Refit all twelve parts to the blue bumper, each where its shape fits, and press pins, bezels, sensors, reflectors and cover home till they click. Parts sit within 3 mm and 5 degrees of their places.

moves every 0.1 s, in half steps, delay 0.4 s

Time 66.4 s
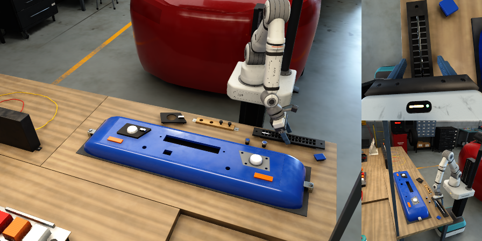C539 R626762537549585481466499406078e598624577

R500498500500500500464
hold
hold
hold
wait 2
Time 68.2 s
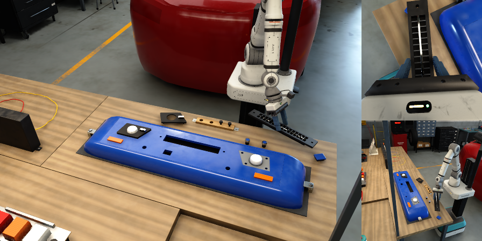C539 R609740534523588458423489437055e598608604

R404474488498572502500
R402478488500572500500
R404482490500572500500
R403486492498572498500
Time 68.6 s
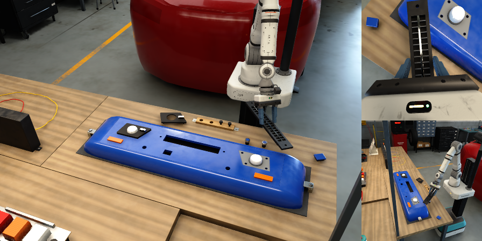C539 R591733532499587451403488481055e597605612

R401488492496572499500
R401492492496570499500
R403496492496570499500
R405498493496572499500
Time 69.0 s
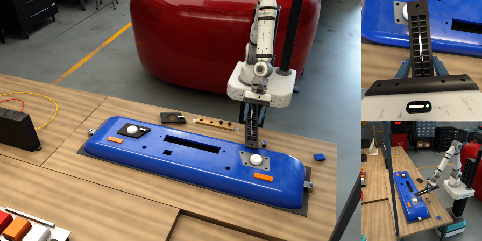C539 R571729530477587457405489530055e595605612

R405500495496572499500
R405504495496572501500
R405510495494570501500
R407514493493570503500
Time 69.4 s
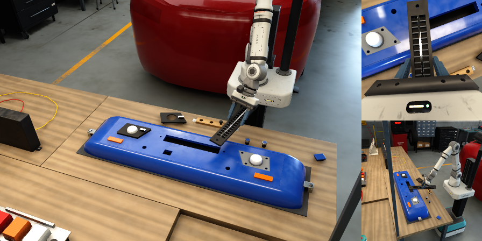C539 R552728529460587471430492571055e591608606

R409518496493572503500
R411522496493572503500
R415528497495568503500
R423532497495562503500
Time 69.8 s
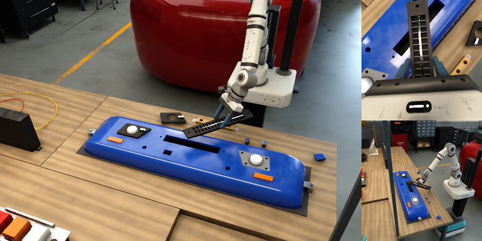C539 R533730528451586490473496596055e584613595

R439532496497550503500
R459526499497534503500
R477514501500518502500
R492504500
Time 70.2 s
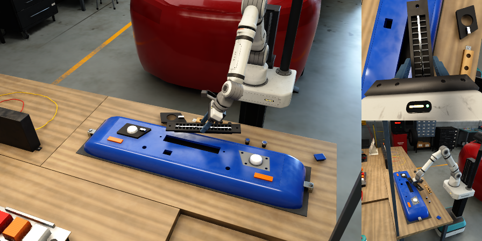C539 R516735527450586511520500598055e574622584

hold
hold
hold
R494500482
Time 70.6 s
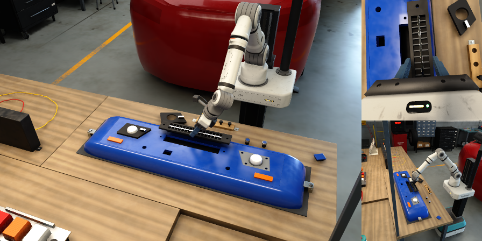C539 R510739527451585518536501593055e570627579

R488504464
R483508451500502500500
R482510453
R487510466
R494512480
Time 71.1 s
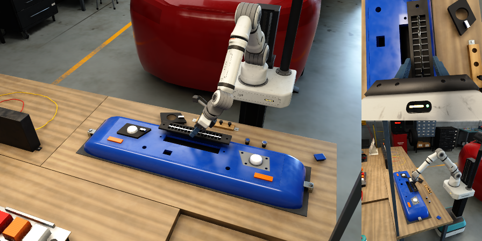C539 R509739525451585518536501593055e569629577

R499514494
R500516498
R500520502
R500520500
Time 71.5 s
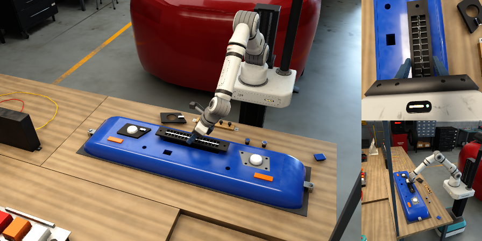C539 R506742517452585519537501593055e567635572

R500514500
R500504500
hold
hold
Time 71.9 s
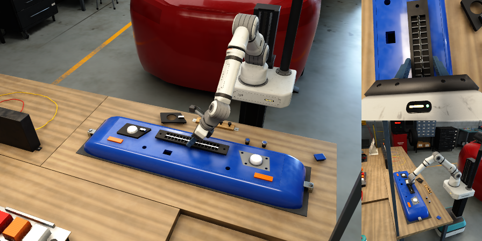C539 R506746517451585519537501593055e566637570

R500502500498500500511
R500500500
hold
R500498502
R502486502
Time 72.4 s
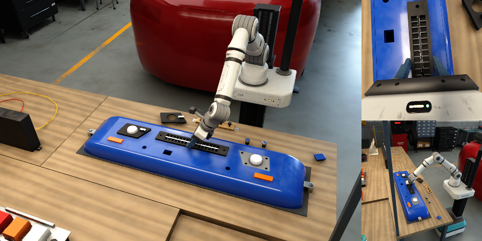C539 R506746516451585518537501593055e566637570

R506474508
R531472528500502500500
R556480552500506500500
R578488571
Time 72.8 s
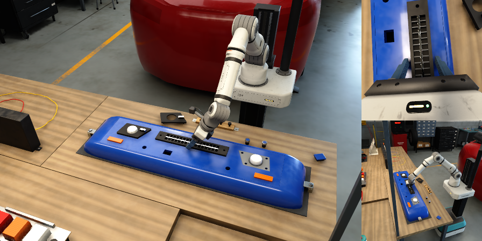C539 R506746517452586518537501593066e566636571

R586494581502504500500
R589500584
R589504584500502498500
R588508582500502498500
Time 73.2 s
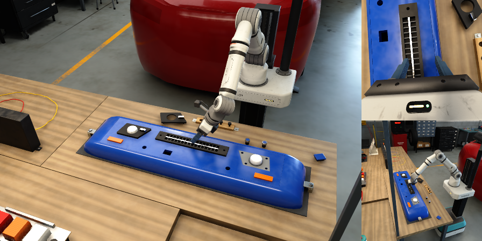C539 R516741525452586519539502592066e572628577

R588510582
R588514582
R588518582500498498500
R581524576
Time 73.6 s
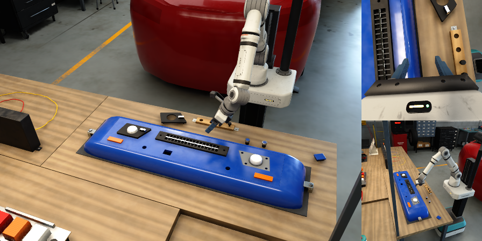C539 R534742542452586519540502592066e581619585

R571528566500498498500
R551526547502498500500
R532520530
R515512514
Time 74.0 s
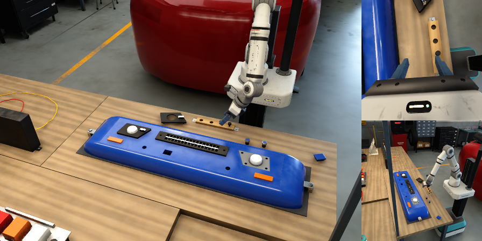C539 R551746557453586519539501592066e589615591

R505504505500500498500
hold
hold
hold
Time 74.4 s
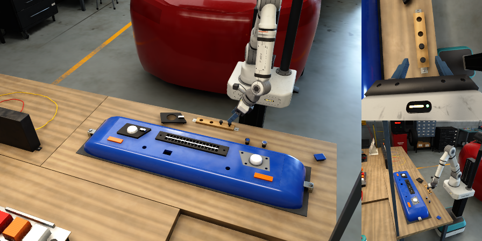C539 R559750564452586519538501592066e593615590

R496506499500500500474
R493512503
R487522503
R485530503
R489534504
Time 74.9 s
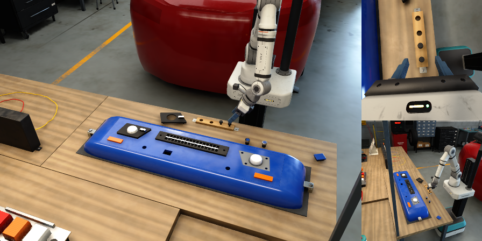C539 R559750564453586519538501592066e592615590

R496532501
R500524500
R500516500
R500508500
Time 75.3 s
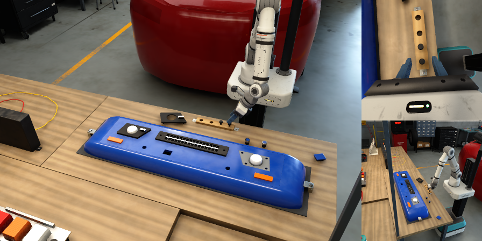C539 R557755565453586519538500592042e590618585

hold
hold
R500500500500500500467
hold
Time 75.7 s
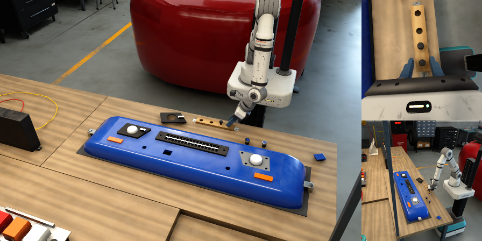C539 R556760565453586519538500592040e589621581

hold
hold
hold
hold
R500498500
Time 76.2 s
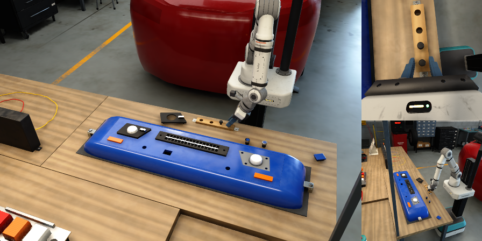C539 R556760565453586519538500592026e589621581

R500488500
R500476498500498500500
R497466485498484500500
R492460465498470500500
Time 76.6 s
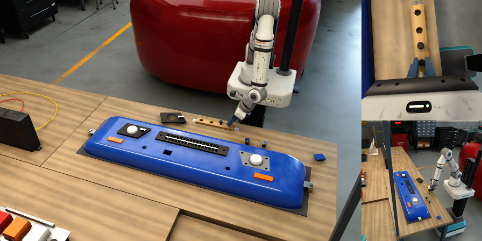C539 R556760565453586519538500592016e589621581

R486454437500454500500
R483450412500444500500
R481452395500438502500
R480454391500440502500
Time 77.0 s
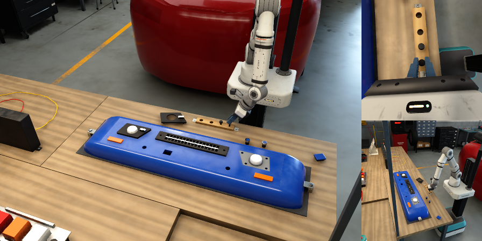C539 R556755563452586515532501595016e590617587

R480458391500442500500
R482460389498444500500
R482462389498444500500
R484466390498444500500
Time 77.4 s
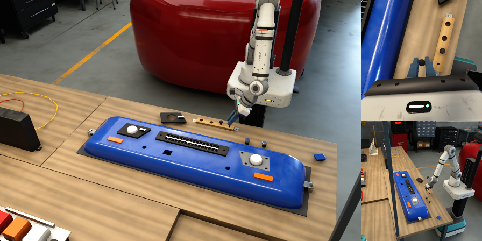C539 R553745546449586496494501600016e591614592

R483474396500448500500
R486482409500454500500
R489492432498464500500
R493496457498476500500
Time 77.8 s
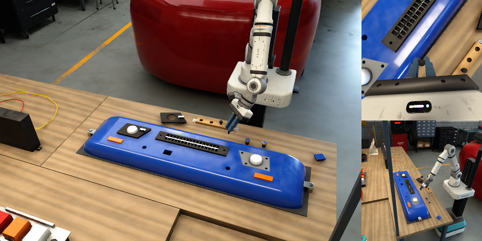C539 R549737524454586477457501590016e588614592

R496500481
R499500494500496502500
hold
hold
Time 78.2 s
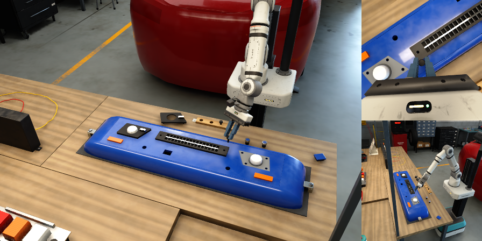C539 R546734507462585464433501574016e585616589

hold
R494502492500500498500
R487504485
R480508481
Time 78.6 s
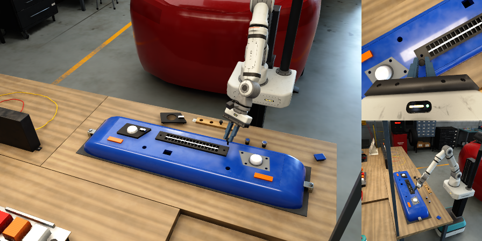C539 R546734506462585463430500572016e585616588

R481510483
R487512487
R494510492
R497510497
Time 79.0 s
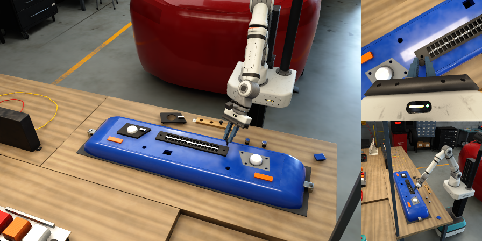C539 R544735504463585463430501572016e584618587

R498508500
R500510500
R502510500
R502508500
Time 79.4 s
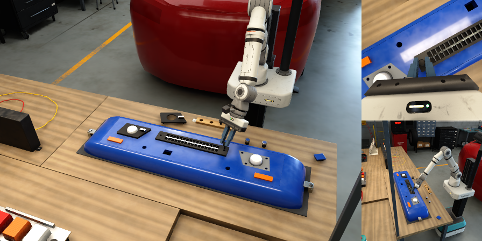C539 R542737501463585463430501572016e582620584

hold
hold
hold
R500508500
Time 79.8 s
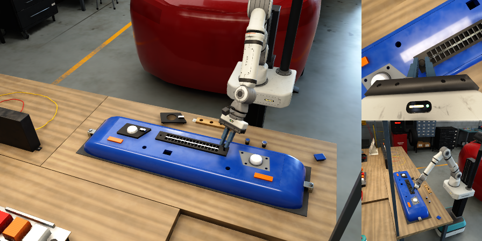C539 R542739501463585463430501572016e582621583

R500518500
R500526500
R500528500
R500528500
R500532500
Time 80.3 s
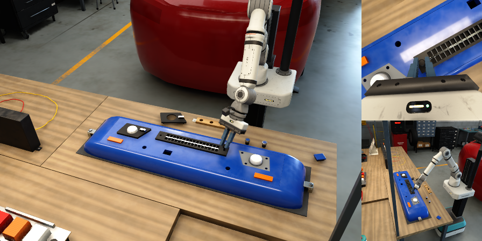C539 R542740501463585463430501572016e582621582

R500536500
R500532500
R502534500
R502532500
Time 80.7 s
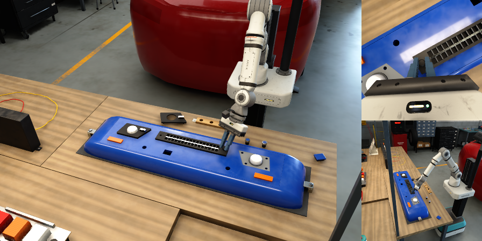C539 R542744501463585463430501572015e581623580

R502518500
R502504500
R502496500
R502494500
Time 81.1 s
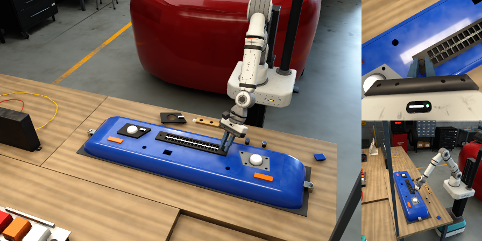C539 R541744501462584462430501572015e581623579

R502492500
hold
hold
R502494500500500500531
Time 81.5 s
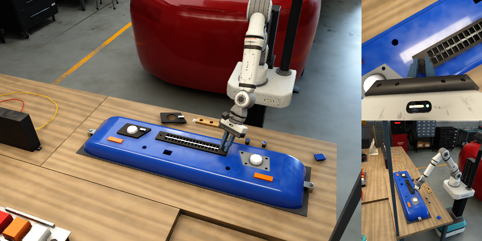C539 R541744501463585463430501572015e581623580

R502496500
hold
R502498502
R500492502
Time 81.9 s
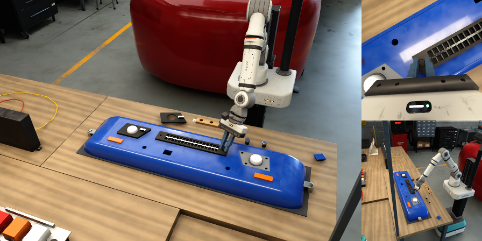C539 R541744501463586464430500572015e581623580

R503482503
R525478516498500500500
R553482529498500502500
R577492542
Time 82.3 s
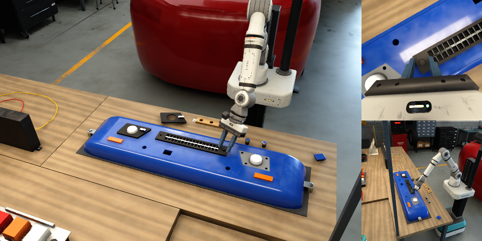C539 R542744501463586464430500572043e581623581

R589500549498496502500
R593508552498494502500
R595512552500492502500
R595514551500492502500
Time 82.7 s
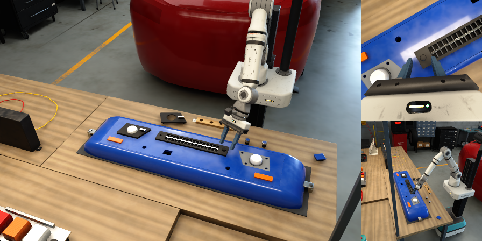C539 R548740505463585463430501572046e586618585

R593518550498490502500
R591522550498488502500
R591526550498488500500
R582530543500488500500
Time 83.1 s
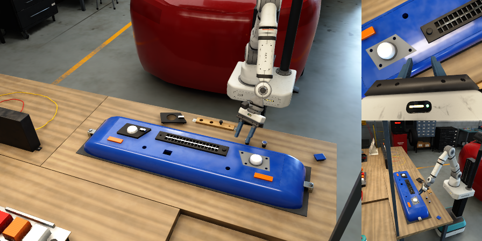C539 R567741515463584460427501568046e595614590

R571530539500490500500
R550526526500492500500
R531520515
R513510507500498500500
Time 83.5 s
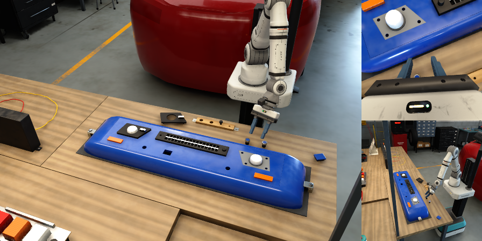C539 R588747526466583456421501562046e604614591

R503504503
hold
hold
hold
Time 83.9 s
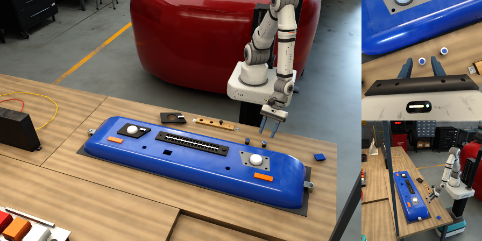C539 R595751529467583454419501559046e609615589

R499504496
R495510493
R490522490
R489530487
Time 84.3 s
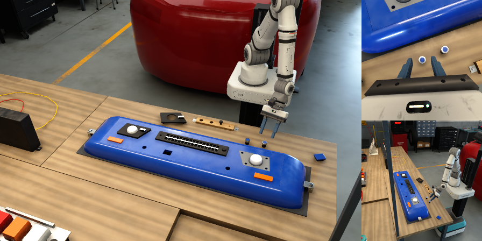C539 R595751530468583454419501559046e609616589

R492534490
R497532495
R500524500
R500516500
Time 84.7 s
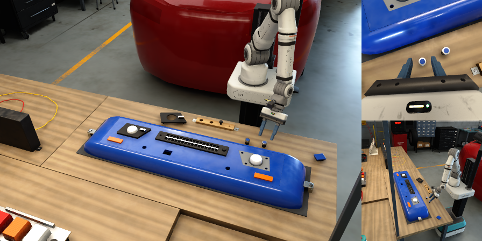C539 R594755528468583454419501559046e608618585

R500508500
hold
R500500500
hold
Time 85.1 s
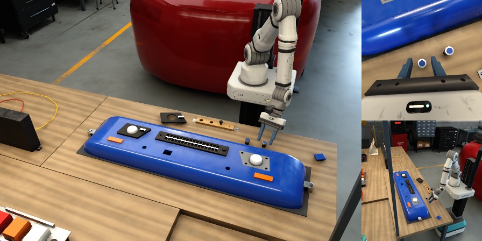C539 R593760527468583454419501559046e609622579

hold
R500500500500500500464
hold
hold
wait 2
